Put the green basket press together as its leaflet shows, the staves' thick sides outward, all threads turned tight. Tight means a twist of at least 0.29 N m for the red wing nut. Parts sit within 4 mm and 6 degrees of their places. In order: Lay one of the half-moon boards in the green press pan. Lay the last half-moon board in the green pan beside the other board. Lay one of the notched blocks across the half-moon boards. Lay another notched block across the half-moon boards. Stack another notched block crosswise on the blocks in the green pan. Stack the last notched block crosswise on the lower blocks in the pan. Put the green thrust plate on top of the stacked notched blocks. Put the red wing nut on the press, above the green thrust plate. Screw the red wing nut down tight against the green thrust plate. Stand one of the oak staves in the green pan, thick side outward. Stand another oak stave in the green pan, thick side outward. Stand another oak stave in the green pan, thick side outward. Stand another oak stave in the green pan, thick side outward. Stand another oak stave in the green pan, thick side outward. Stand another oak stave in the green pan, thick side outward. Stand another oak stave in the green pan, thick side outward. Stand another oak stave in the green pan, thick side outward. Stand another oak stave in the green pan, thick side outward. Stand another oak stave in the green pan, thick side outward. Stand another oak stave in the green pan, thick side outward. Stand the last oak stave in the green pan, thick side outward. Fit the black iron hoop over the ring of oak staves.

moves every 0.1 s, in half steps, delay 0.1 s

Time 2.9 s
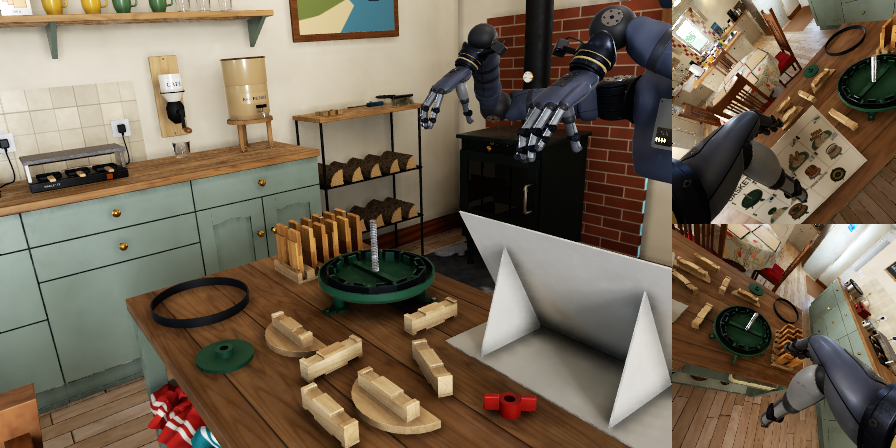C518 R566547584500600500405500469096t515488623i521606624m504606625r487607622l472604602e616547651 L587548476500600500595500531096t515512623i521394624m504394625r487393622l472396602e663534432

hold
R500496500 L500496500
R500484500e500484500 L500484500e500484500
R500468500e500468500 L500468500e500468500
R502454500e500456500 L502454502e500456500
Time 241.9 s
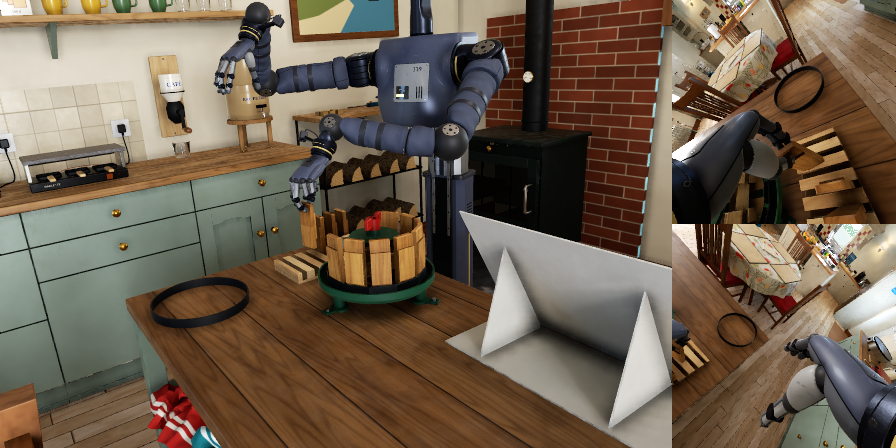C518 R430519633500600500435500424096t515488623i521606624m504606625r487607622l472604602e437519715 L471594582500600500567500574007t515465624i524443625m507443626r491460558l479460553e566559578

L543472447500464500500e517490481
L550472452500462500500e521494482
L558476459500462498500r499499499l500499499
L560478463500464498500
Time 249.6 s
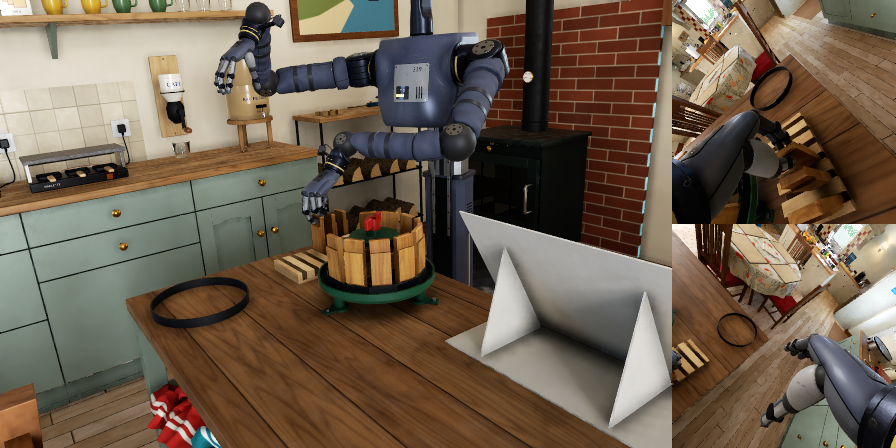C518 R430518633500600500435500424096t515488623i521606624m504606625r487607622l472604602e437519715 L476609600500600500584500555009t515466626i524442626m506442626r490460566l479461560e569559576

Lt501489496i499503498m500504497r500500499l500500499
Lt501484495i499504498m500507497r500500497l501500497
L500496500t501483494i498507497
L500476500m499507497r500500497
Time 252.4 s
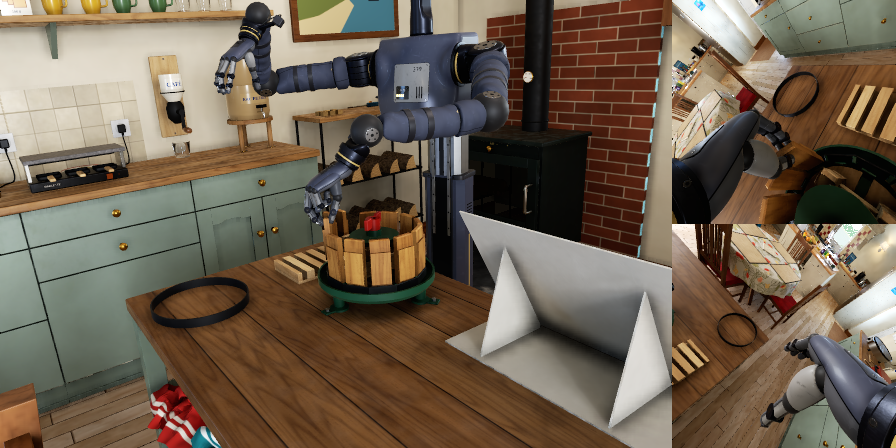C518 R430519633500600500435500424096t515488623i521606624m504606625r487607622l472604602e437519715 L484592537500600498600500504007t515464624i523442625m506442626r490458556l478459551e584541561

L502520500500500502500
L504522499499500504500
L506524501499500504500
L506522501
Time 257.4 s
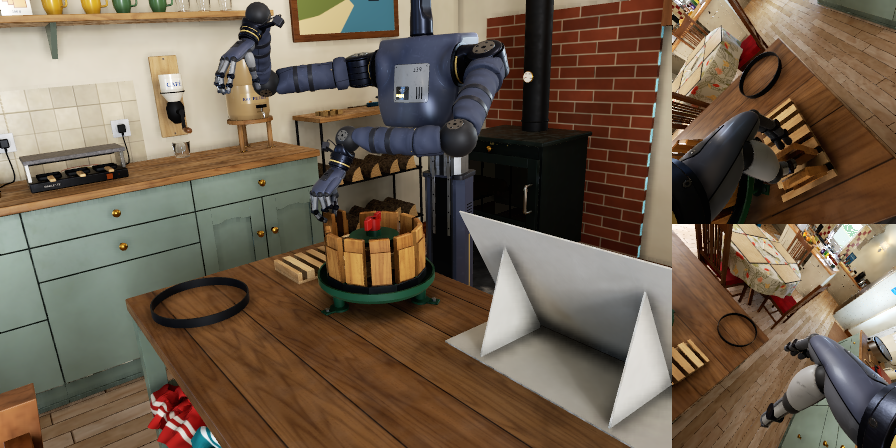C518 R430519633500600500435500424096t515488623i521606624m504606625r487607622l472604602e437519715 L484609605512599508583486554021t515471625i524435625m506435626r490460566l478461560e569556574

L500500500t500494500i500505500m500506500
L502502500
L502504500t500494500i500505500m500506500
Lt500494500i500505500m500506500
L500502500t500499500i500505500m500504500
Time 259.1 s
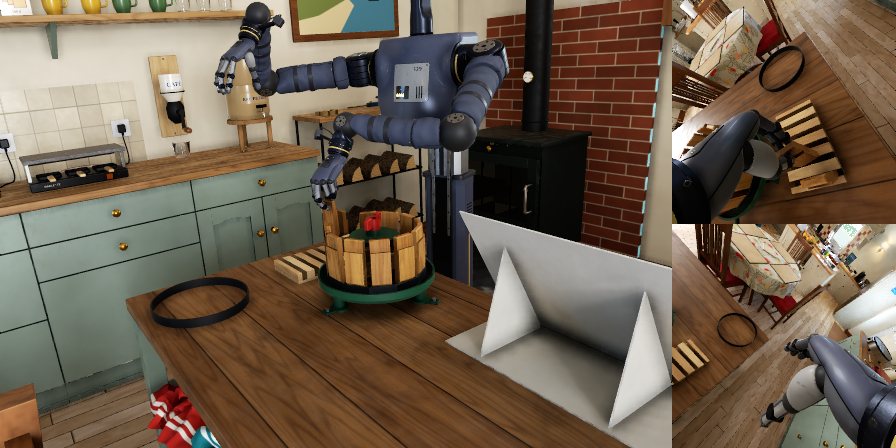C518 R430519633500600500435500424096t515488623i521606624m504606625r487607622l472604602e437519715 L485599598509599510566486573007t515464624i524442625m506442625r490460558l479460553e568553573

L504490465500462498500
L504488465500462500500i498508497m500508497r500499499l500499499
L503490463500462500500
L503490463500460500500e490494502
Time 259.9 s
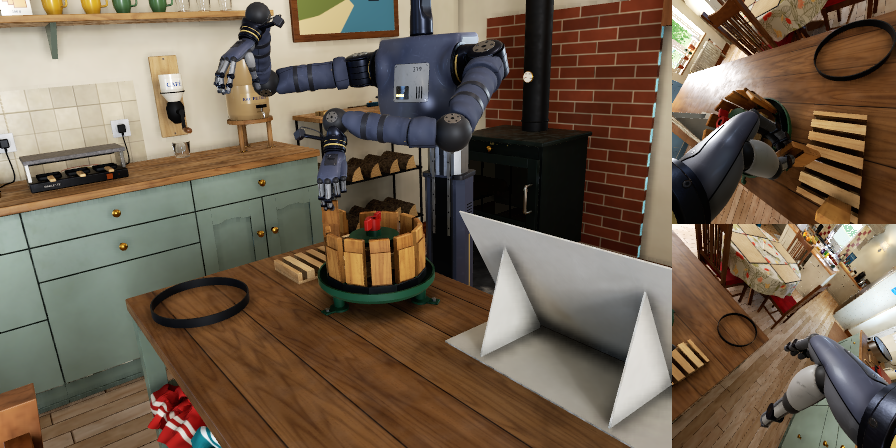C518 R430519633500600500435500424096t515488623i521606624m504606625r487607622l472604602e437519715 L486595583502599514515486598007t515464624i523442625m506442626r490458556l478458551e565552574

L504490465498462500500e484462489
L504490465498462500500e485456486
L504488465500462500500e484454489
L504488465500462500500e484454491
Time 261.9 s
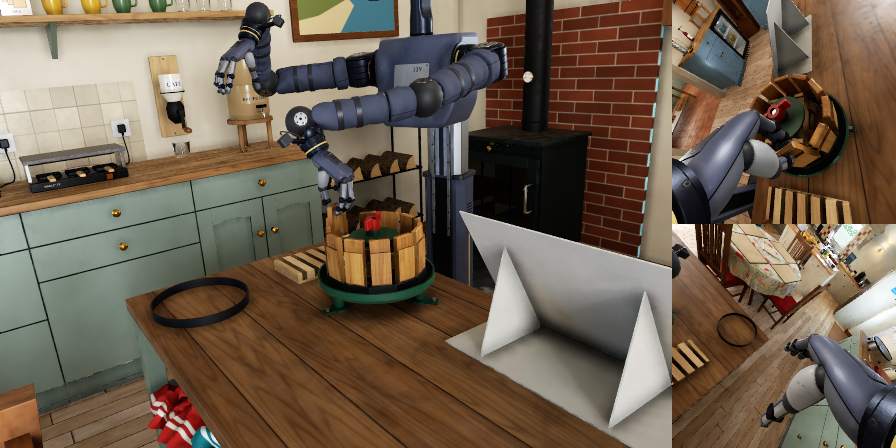C518 R430519633500600500435500424096t515488623i521606624m504606625r487607622l472604602e437519715 L489590550489599505412488545007t515464624i523442625m506442626r490458556l478458551e549531577

hold
L500500500
L500500500
hold
L500500500
L500508500502502498500
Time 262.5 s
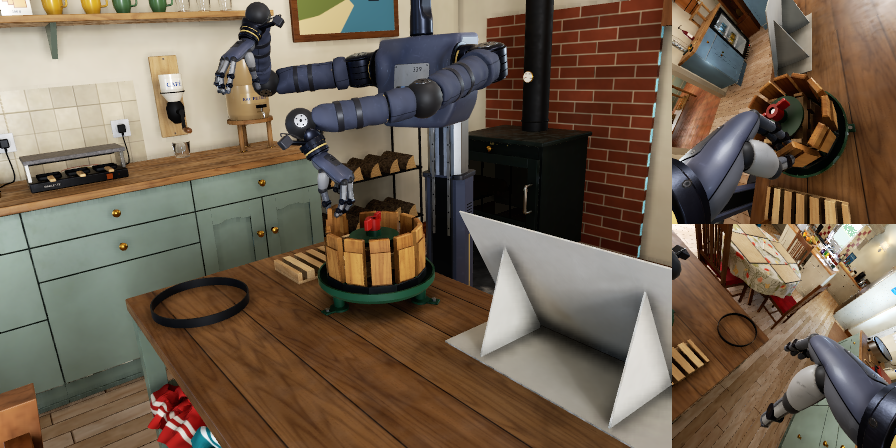C518 R430519633500600500435500424096t515488623i521606624m504606625r487607622l472604602e437519715 L489590550489599505412488545007t515464624i523442625m506442626r490458556l478458551e549531578

L500516500501504496500
L500520500502504498500
L500520500
L498522500500500498500
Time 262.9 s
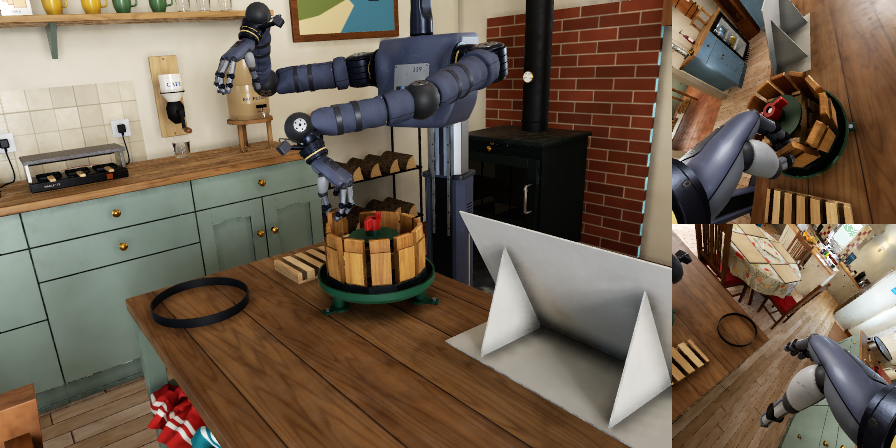C518 R430519633500600500435500424096t515488623i521606624m504606625r487607622l472604602e437519715 L489593550491599507412489547007t515464624i523442625m506442626r490458556l478458551e548532579

L494524503497500496500
L493524505497500494500
L493520505497500494500
L496512503
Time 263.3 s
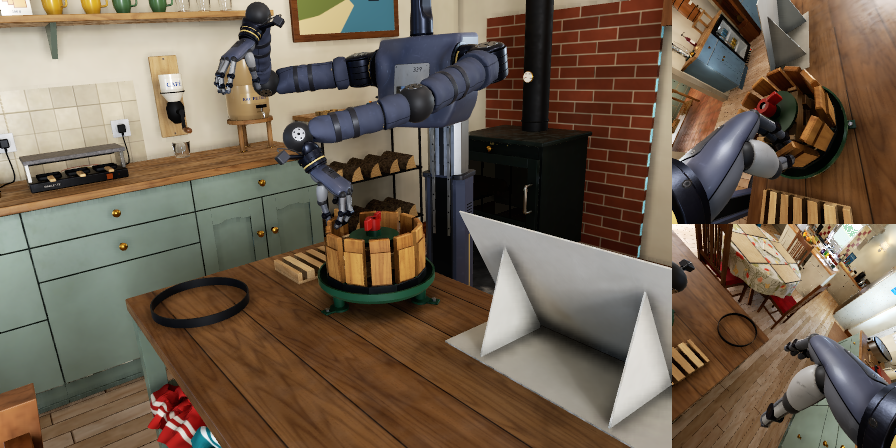C518 R430519633500600500435500424096t515488623i521606624m504606625r487607622l472604602e437519715 L488599550494600506412492547007t515464624i523442625m506442626r490458556l478458551e542534586

hold
hold
Lt500489497i499506498m499507497r500499500
L500498500t500496499i500502499m500502499
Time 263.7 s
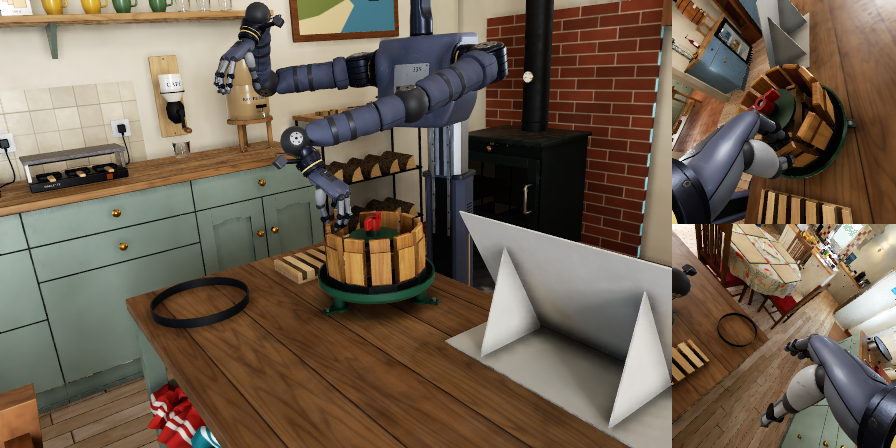C518 R430518633500600500435500424096t515488623i521606624m504606625r487607622l472604602e437519715 L488600550495600505412493547007t515464624i523442625m506442626r490458556l478458551e542534586

L500496500t500501500i500499500m500499500r500501500
L500496500t500502500i500498500m500498500r500501500
Lt500503500i500497500m500497500
Lt500504500i500496500m500496500
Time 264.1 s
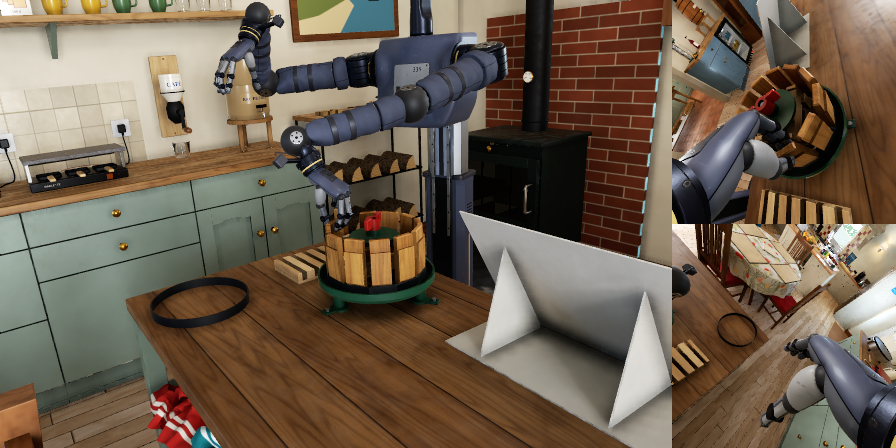C518 R430519633500600500435500424096t515488623i521606624m504606625r487607622l472604602e437519715 L488599550495600505412493547011t515467625i523440625m506440626r490458556l478458551e542534586

Lt500504500i500496500m500495500r500500503l501502502
L500498500r500501504l500501503
Lm500498499r500501507l500501504
Li500499500l500501503
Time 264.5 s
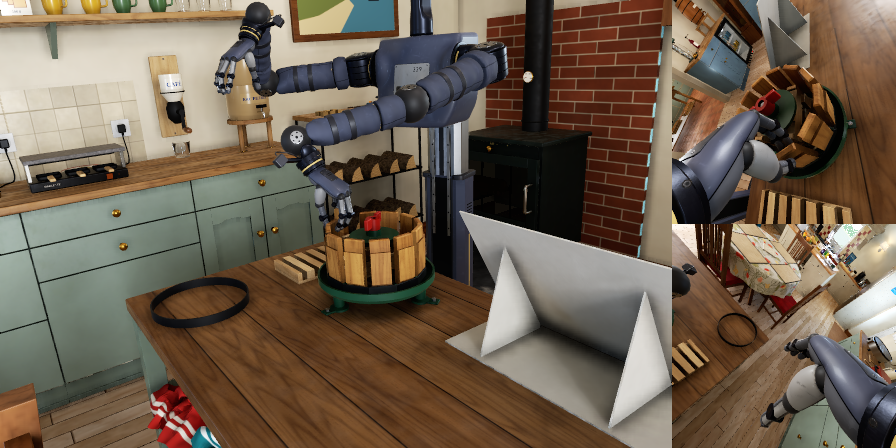C518 R430519633500600500435500424096t515488623i521606624m504606625r487607622l472604602e437519715 L488599550495600505412493547020t514471625i523436625m506435626r490459559l478459553e542534586

Lr500501504l501502504
hold
Lr500500502l501501503
L500488502l500500502
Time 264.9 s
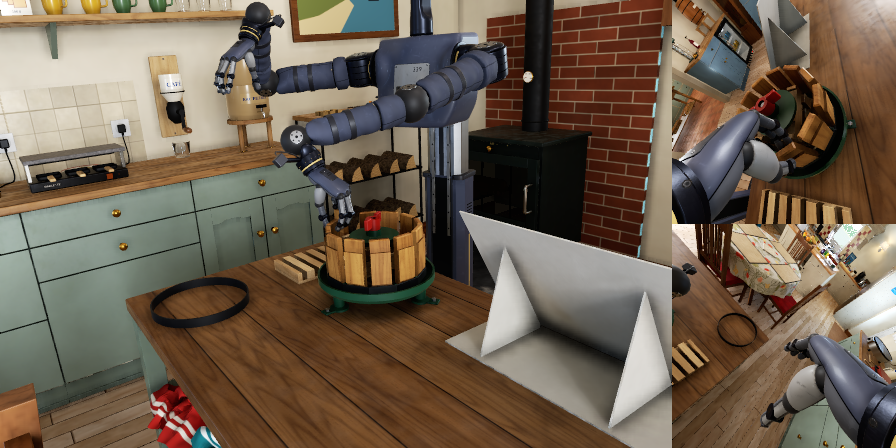C518 R430519633500600500435500424096t515488623i521606624m504606625r487607622l472604602e437519715 L488599550495600505412493547021t515471625i523435625m506435625r491460564l479461558e542534586

L500468502500502500500
L501462508500510500500
L503470516500518500500e524482465
L503478526500526500500e526490467
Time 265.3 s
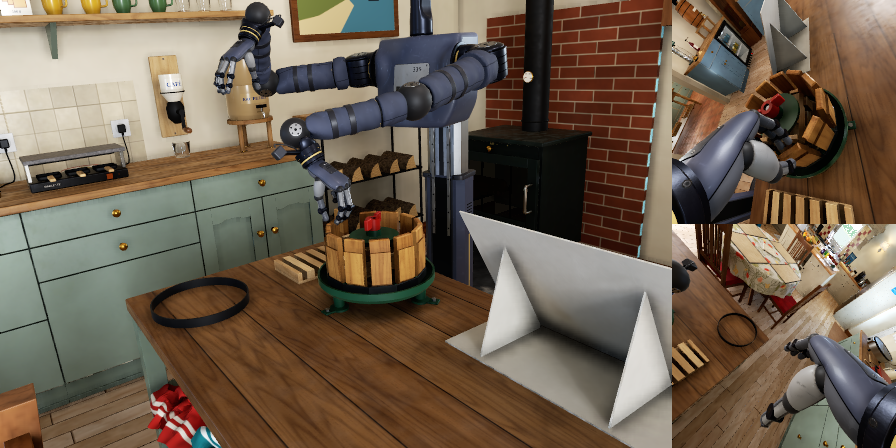C518 R430519633500600500435500424096t515488623i521606624m504606625r487607622l472604602e437519715 L488593552495600505414493551021t515471625i523435625m506435625r491460566l479461559e546531581

L504482532500532498500e529494470
L502482536500536498500e528494473
L502482536500538500500e524488473
L502484536500538500500e520476476
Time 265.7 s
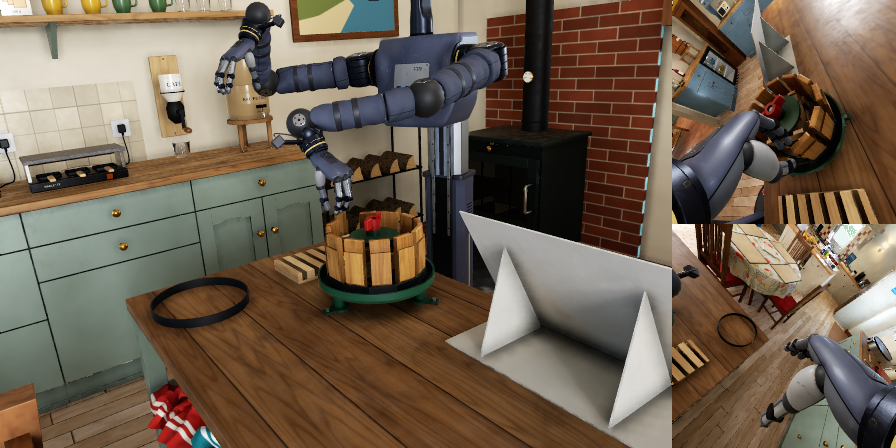C518 R430519633500600500435500424096t515488623i521606624m504606625r487607622l472604602e437519715 L488589558497600505429494570021t515471625i523435625m506435625r491460566l479461559e552530574

L504488536500538498500e515476481
L505492538498536498500e514484485
L503498538500536500500e514492487
L503502538500538500500e516494487
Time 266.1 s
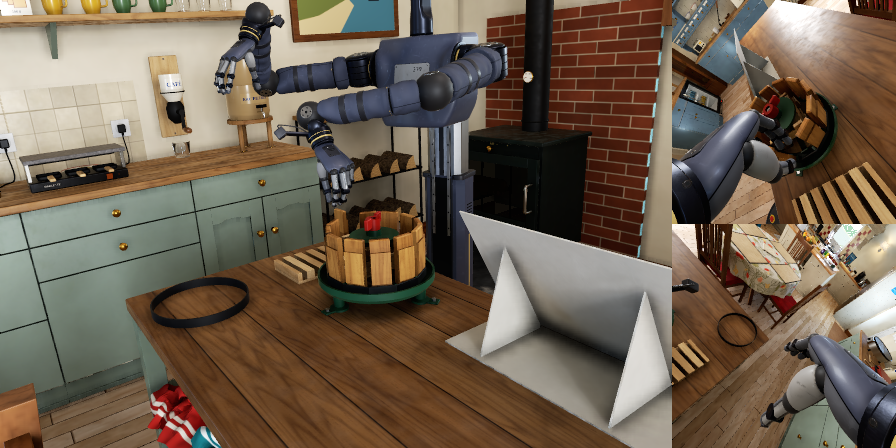C518 R430518633500600500435500424096t515488623i521606624m504606625r487607622l472604602e437519715 L489587567499600505451496587021t515471625i523435625m506435625r491460566l479461559e555526571

L504506536500538500500
L505508538500538500500
L503508538498536500500
L503510538498536500500
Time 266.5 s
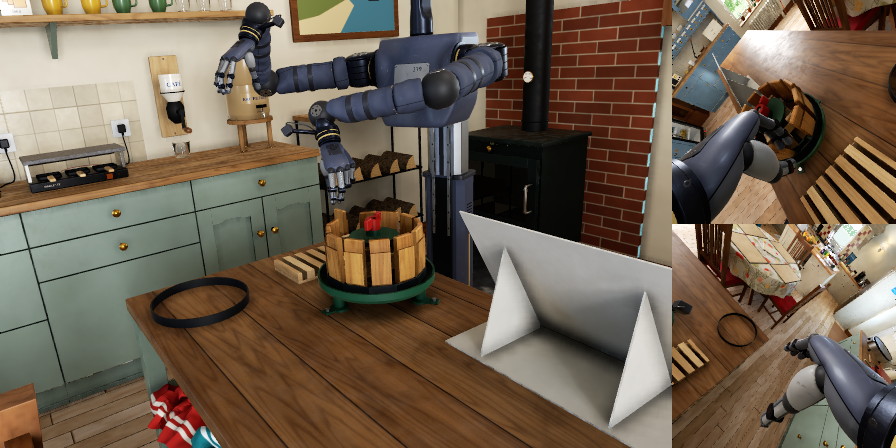C518 R430519633500600500435500424096t515488623i521606624m504606625r487607622l472604602e437519715 L490588575500600504478496597021t515471625i523435625m506435625r491460566l479461559e558526569

L503512540500538500500
L503512540500538500500
L505510538500536500500e505492495
L505510538498536500500e505492495
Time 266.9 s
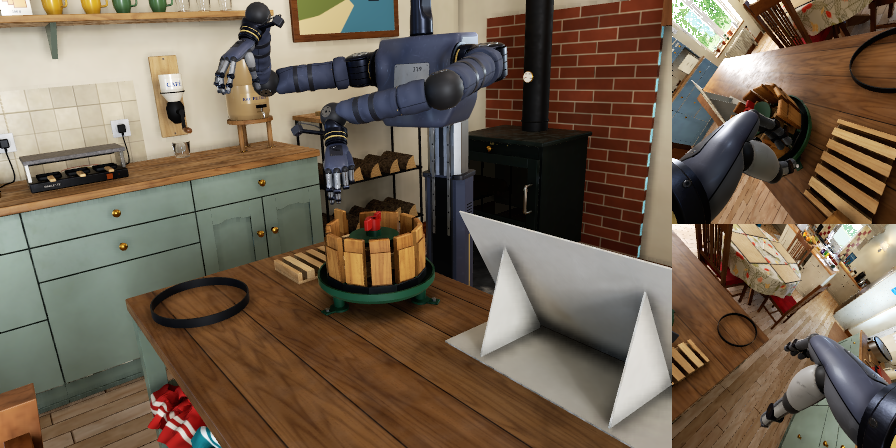C518 R430519633500600500435500424096t515488623i521606624m504606625r487607622l472604602e437519715 L490591583501600503506497600021t515471625i523435625m506435625r491460566l479461559e560525568

L503510538498538500500e511508494
L503510540500538502500
L503510540500536502500
L505510538500536500500
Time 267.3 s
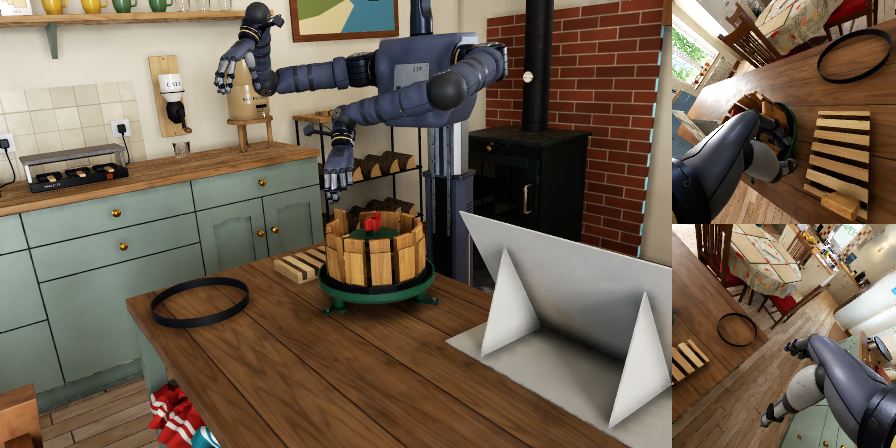C518 R430518633500600500435500424096t515488623i521606624m504606625r487607622l472604602e437519715 L491593591501600502533498594021t515471625i523435625m506435625r491460566l479461559e562527567

L505512538500536500500
L503510538500538502500
L503510538500538502500e504494497
L505510538498536502500
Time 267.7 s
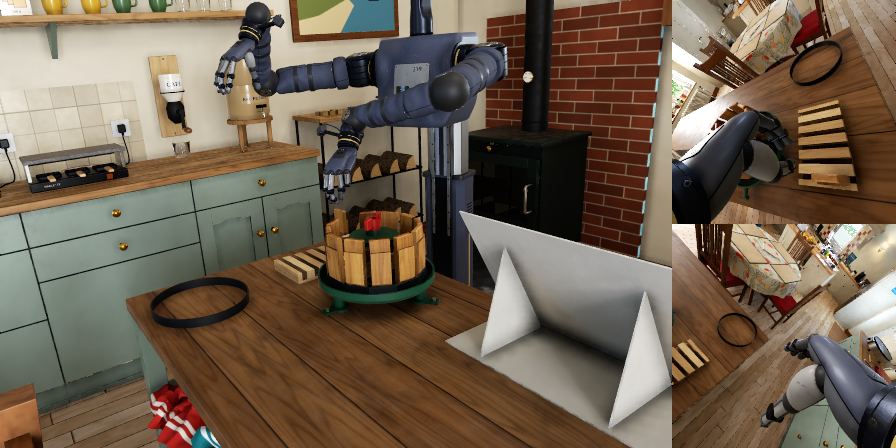C518 R430519633500600500435500424096t515488623i521606624m504606625r487607622l472604602e437519715 L491595600501600501558498582021t515471625i523435625m506435625r491460566l479461559e563526566

L505510540498536502500
L505512538500536500500
L504512534500534500500
L503516526500526502500
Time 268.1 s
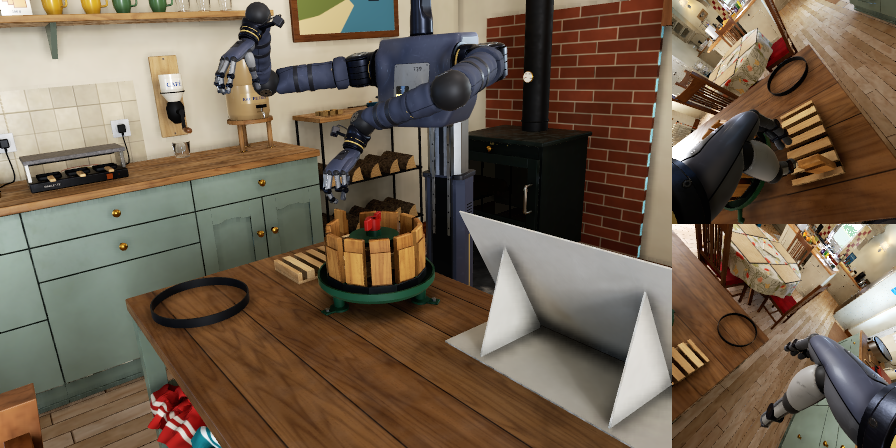C518 R430519633500600500435500424096t515488623i521606624m504606625r487607622l472604602e437519715 L492597608501600500577500563021t515471625i523435625m506435625r491460566l479461559e564527566

L501522516500516502500
L501520506
L500512502
hold
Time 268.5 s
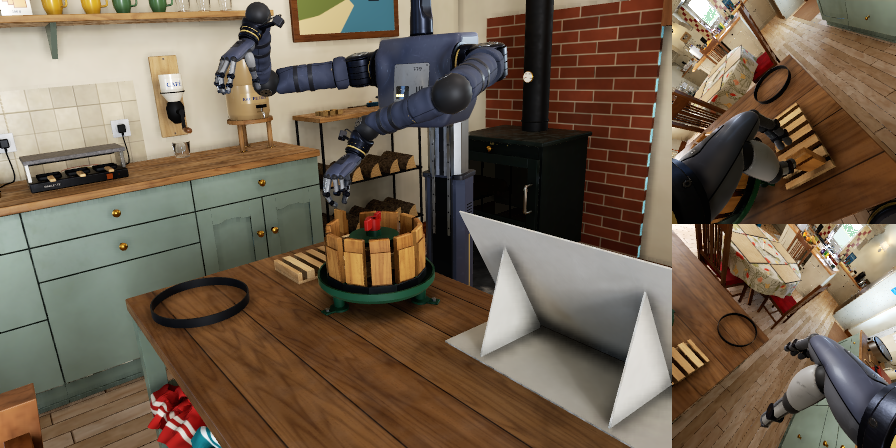C518 R430519633500600500435500424096t515488623i521606624m504606625r487607622l472604602e437519715 L492601611500600500583500555021t515471625i523435625m506435625r491460566l479461559e564529566

hold
L500502500
L500516500e496504503
L502530500e497512505
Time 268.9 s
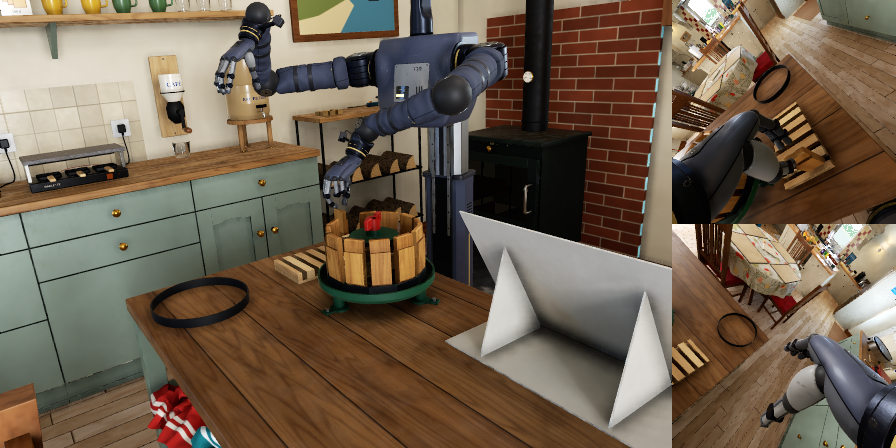C518 R430519633500600500435500424096t515488623i521606624m504606625r487607622l472604602e437519715 L492603611500600500583500555021t515471625i523435625m506435625r491460566l479461559e564529566

L500534500e497520507
L500530500e499516504
L500518502e498508502
Le498504502
